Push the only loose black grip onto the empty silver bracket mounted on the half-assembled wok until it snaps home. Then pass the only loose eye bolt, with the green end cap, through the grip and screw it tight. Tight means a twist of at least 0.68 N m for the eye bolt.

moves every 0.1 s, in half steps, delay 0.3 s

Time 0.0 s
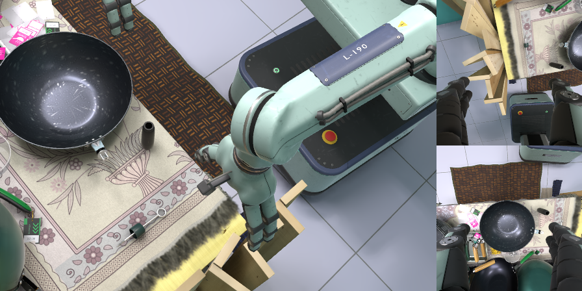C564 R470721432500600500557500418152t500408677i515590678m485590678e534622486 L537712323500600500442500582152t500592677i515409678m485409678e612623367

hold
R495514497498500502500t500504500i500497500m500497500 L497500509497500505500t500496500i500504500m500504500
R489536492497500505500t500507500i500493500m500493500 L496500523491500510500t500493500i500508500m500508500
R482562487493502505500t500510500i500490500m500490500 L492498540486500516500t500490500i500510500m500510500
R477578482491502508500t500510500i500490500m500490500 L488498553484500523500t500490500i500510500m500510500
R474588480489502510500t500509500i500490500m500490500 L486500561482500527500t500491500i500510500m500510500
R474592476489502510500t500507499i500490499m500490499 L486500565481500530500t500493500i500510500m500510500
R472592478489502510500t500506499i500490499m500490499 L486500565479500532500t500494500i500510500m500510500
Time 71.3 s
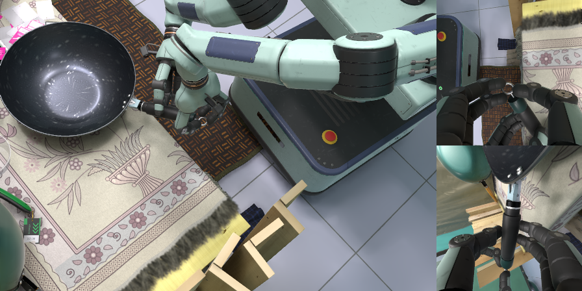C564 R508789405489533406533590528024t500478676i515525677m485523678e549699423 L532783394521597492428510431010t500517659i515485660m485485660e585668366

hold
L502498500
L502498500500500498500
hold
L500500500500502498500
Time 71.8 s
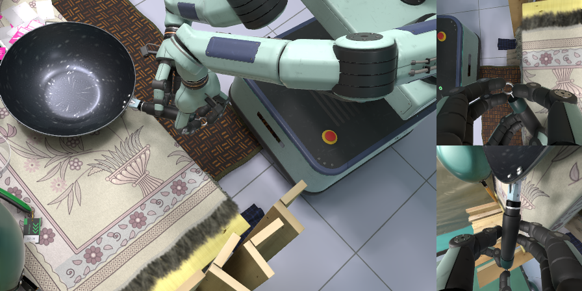C564 R508789405489533406533590528024t500478676i515525677m485523678e549699423 L532783394521597492428510431009t500517659i515485660m485485660e585668366

L498500500
L496502501
L494502503
hold
L496500503
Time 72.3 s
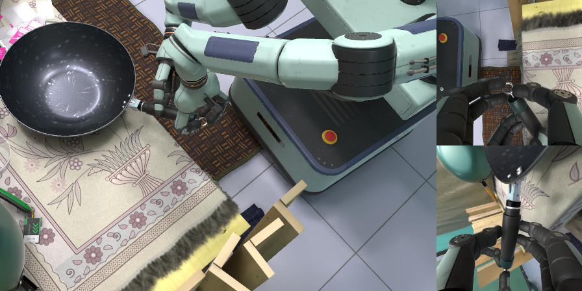C564 R508789405489533406533590528024t500478676i515525677m485523678e549699423 L532783394523597492428511432009t500517659i515485660m485485660e584668366

Lt500495497i500504497m500503499
Lt500494497i500505497
Lt500494496i500506497m500504499
hold
hold
hold
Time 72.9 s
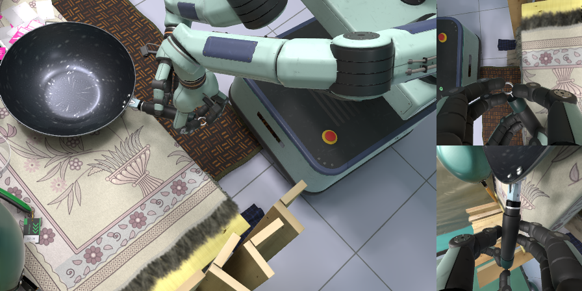C564 R508789405489533406533590528024t500478676i515525677m485523678e549699423 L532783394523597492428511432009t500516659i515484660m485485660e584669367

L496500503
hold
L494502503
hold
hold
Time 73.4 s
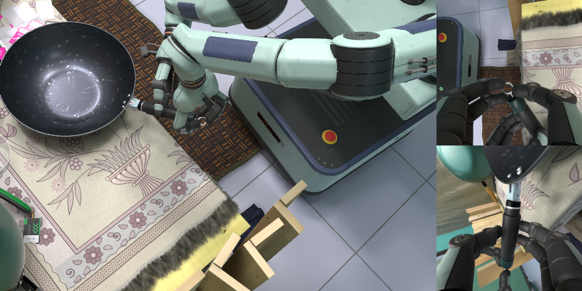C564 R508789405489533406533590528024t500478676i515525677m485523678e549699423 L532783394523597492428511432009t500516659i515484660m485485660e584669367

hold
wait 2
L502500502
L508498499
L508496499500500498500
L502496500499500496500t500496498i500505497m500502499
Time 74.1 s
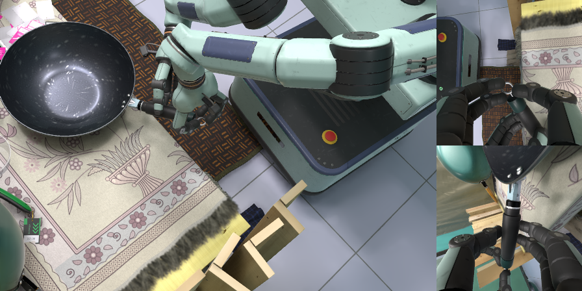C564 R507789405488533406533590528024t500478676i515525677m485523678e549699423 L531783394523597492428511432009t500516659i515484660m485485660e584669367

hold
hold
hold
hold
hold
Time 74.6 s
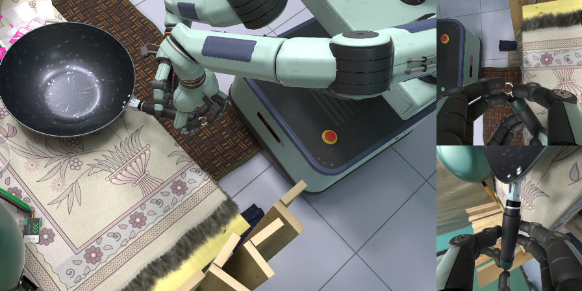C564 R508789405489533406533590528024t500478676i515525677m485523678e549699423 L532783394524597491428512432009t500516659i515484660m485485660e583669367

L498500500
hold
Rt500524490i500479493 L498500498
hold
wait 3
L500502502500498502500
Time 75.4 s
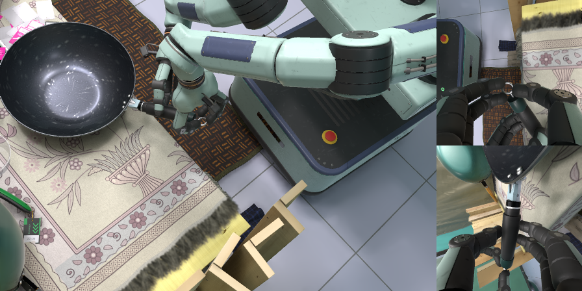C564 R508789405489533406533590528024t500478676i515525677m485523678e549699423 L532783394524597491428512432009t500517659i515484660m485486660e583669368

L500502502501498504500
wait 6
L498500500
hold
L498502500
L496502501
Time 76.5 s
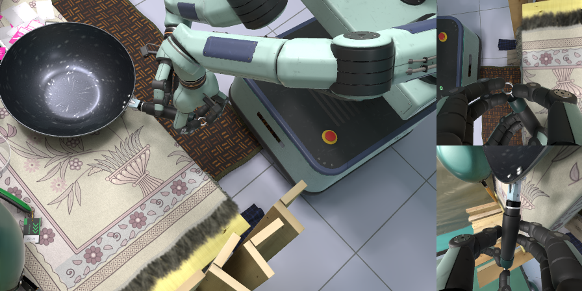C564 R508789405489533406533590528024t500478676i515525677m485523678e549699423 L532783394523597492428511431009t500517659i515484660m485486660e584669367

hold
hold
Li500506497
Li500506496m500503499
Lt500495497i500507496
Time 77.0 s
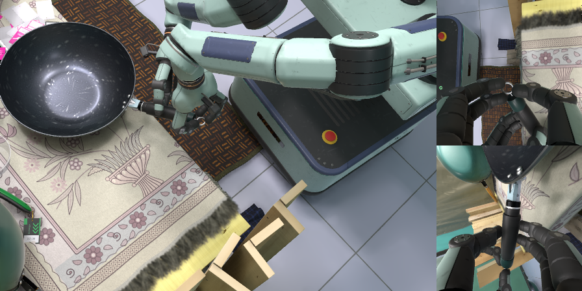C564 R508789405489533406533590528024t500478676i515525677m485523678e549699423 L531783395523597492428511431009t500516659i515484660m485485660e583669367

hold
hold
L498500502
L496500503
hold
L496500503
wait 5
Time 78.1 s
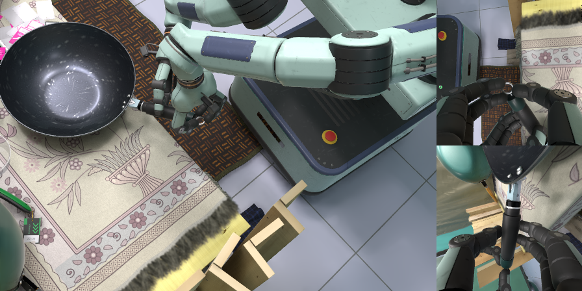C564 R508789405489533406533590528024t500478676i515525677m485523678e549699423 L531783395523597492429511431009t500516659i515484660m485485660e583669368

L498500500t500497499i500504498m500502500
L500500500t500500501i500501500m500501500
Lt500501500i500499500m500499500
hold
Lt500502500i500498500m500498500
Lt500503500m500498500
Lt500507500i500494500m500494500
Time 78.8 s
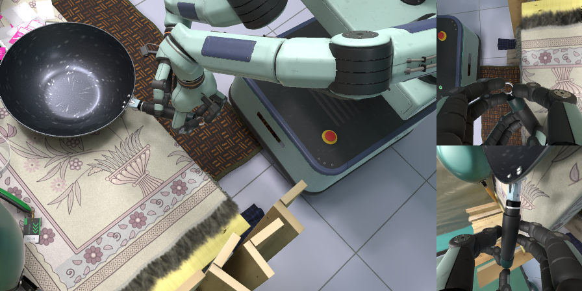C564 R508789405489533406533590528024t500478676i515525677m485523678e549699423 L531783395522597492428511431010t500517659i515484660m485485660e583669368

Lt500512501i500490500m500491500
Lt500515500i500489500m500489500
Rt500519493i500484495m500479491 L500496500t500510500i500492500m500491500
Rt500506498i500494499m500493498 L496478501500500502500t500503500i500496500
R498498500t500499500i500500501m500501500 L492460501503498506500t500499500e514476486
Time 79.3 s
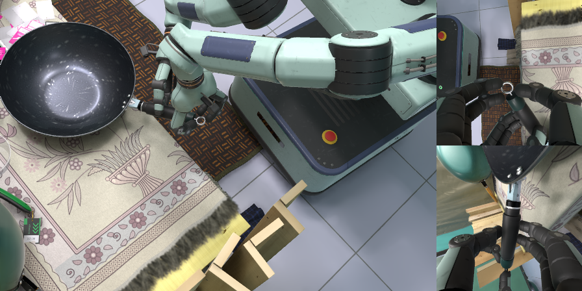C564 R508789405489533406533590528024t500478676i515525677m485523678e549699423 L531783395523597492428511431022t500524659i515478660m485479660e583669368

Ri500501500 L495466497509494517500
Rt500499500 L505486491514492526500
R500500502i500500499m500500499 L509496490517490530500
Rt500497500i500502500m500502500 L509496490519490531500t500497500i500502500m500502500
R500500500t500491500i500507500m500507500 L509498490520490533500t500494500i500505500m500505500
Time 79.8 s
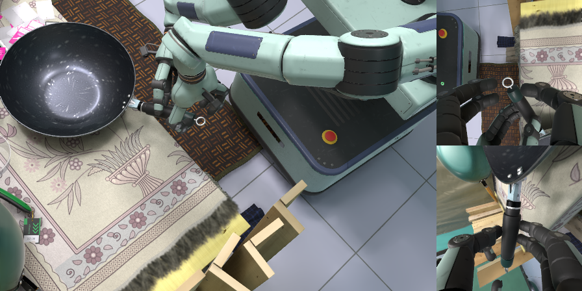C564 R508789405489533406533590528028t500476676i515527678m485526678e549699423 L529778395517598495429509430039t500532659i515470660m485471660e586665364

R501498504t500487500i500511500m500510500 L509500490520490533500t500491500i500509500m500509500
R504490522t500487500i500512500m500511500 L509500490519490531500t500489500i500511500m500511500e561494441
R505482542t500489500i500512500m500511500 L509500490517490532500t500491500i500511500m500511500e560498446
R506476552t500493500i500507500 L509500490517490530500t500493500i500505500m500505500
R505474554i500503500 L509500492517490528500t500500499i500504500m500504500
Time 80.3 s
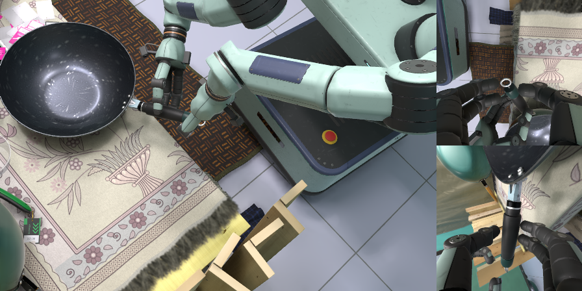C564 R508789405490533406533590528042t500467676i515533678m485531678e548699423 L531777393488599511434500425029t500526659i515475660m485475660e602659347

R502472546499504496500i500499500 L509502492514492526500t500499500e546514460
R496466535500512490500i500499500 L507502495514494524500t500502499m500501499e554544447
R492462524500516486500 L505502495514494524500t500501500m500501500e565568437
R488460516499518482500 L507502493514492524500t500500499
R484460511501522480500e513458492 L507502493515492528500t500497499i500502499m500502499
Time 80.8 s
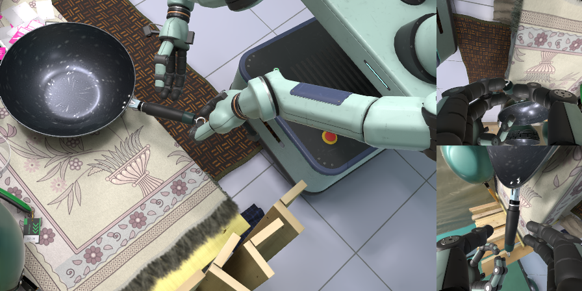C564 R509783418488533406534590528064t500457676i515543678m485542678e540693429 L532777391461589523442496419010t500518659i515485660m485485660e615659335

R483458505501526480500 L505502493515492530500t500499500i500501500m500501500
R483456505501526480500 L505502491517490530500t500499500
R481456505500526478500 L505502491517490532500t500499501i500499500m500499500
R478460504502528475500 L507502491517490532500
R474468504502530475500 L507504491518488534500
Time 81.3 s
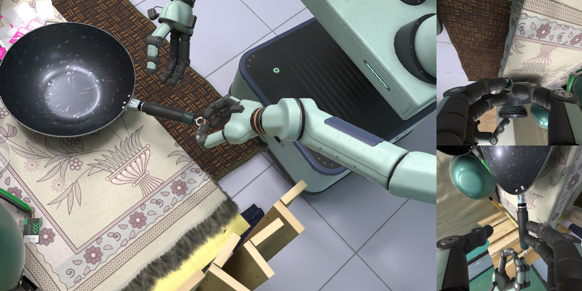C564 R505772422476537410553583520064t500456676i515543678m485542678e541681428 L534777390440574530449494414008t500517658i515487660m485487660e635683319

R468482503500530476500 L507504493518488534500
R464496500500530476500 L507506493518490534500
R459504499502530477500 L505508495518490534500
R457506497502530477500e541498475 L500512498515490530500
R457508495502530475500 L488526502509494519500
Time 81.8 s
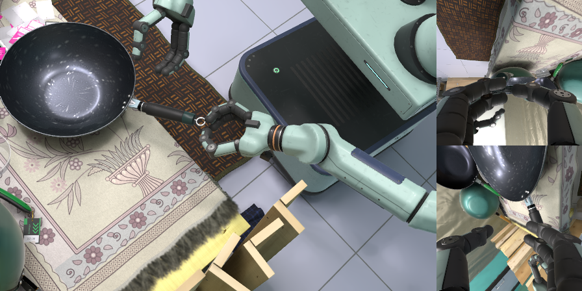C564 R498764423463544418573568504064t500456676i515543678m485542678e550669424 L534777388419549534459496409007t500516659i515486660m485486660e663722318

R455510497502530475500 L483532507
R457510497502530475500 L489522506
R457510499502530475500 L496506503500500502500
R457508497502530477500 L500500500
R455508497502530477500
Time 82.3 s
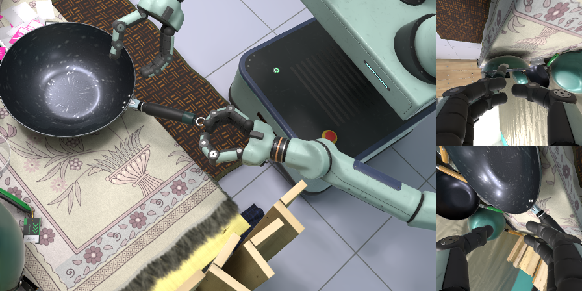C564 R486766423453555430585550482064t500456676i515543678m485542678e558667420 L533781387410528532466498406007t500516659i515486660m485486660e676748330

R455508497502530475500e513494494
R457510497504530475500
R457510497504530475500
R455508497502530475500
R455508497502530475500
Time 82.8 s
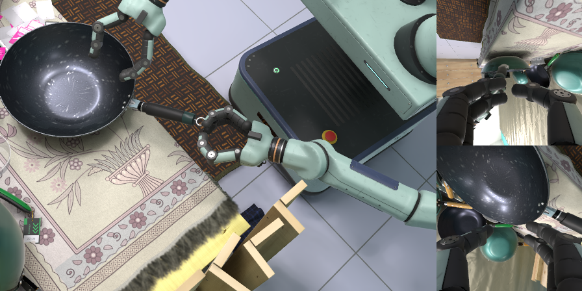C564 R474769423450566444586530459064t500456676i515543678m485542678e561665418 L532782388409527532466498406007t500516659i515486660m485486660e676749331

R455508495502530475500
R455510497502530475500e474496516
R455508497502530475500
R455508497502530475500
R455510497502528475500
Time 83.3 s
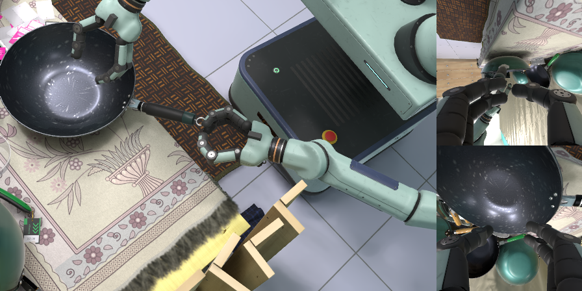C564 R462772422454579459577512437064t500456676i515543678m485542678e557662421 L532782388409527532466498406007t500516659i515486660m485486660e676749331

R455516499502528475500
R457526499500528478500e452522530
R465546500501524482500e450536528
R476566500502516488500
R486574500501510494500
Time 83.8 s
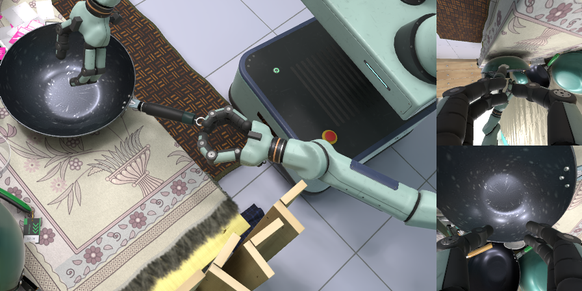C564 R450775422464589471558497419064t500456676i515543678m485542678e547663428 L532782388409527532466498406007t500516659i515486660m485486660e676749331

R496572499
R500568500
R500568500
R500568500
R500562500
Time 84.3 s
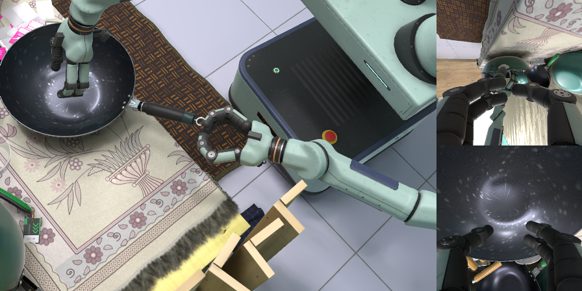C564 R444792422470592477546493411064t500456676i515543678m485542678e537676433 L532782388409527532466498406007t500516659i515486660m485486660e676749331

R502546500
R500532502
R500522500
R502522500
R502530500e498526502
